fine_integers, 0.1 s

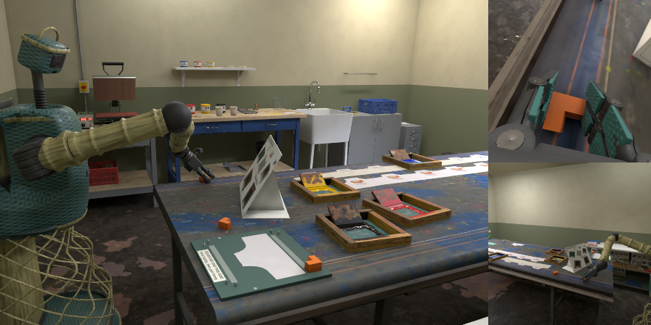R 748 178 31, 66 11 -74, 17 -99 0, 43. Base. Camera 472 -1653 597, 24 94 -26, 97 -25 1
74791,17848,3104,-28663,-2464,-11080,4329,0,0,0

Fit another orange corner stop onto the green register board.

74811,17833,5081,-28645,-2472,-11075,3352,-9,1,-3
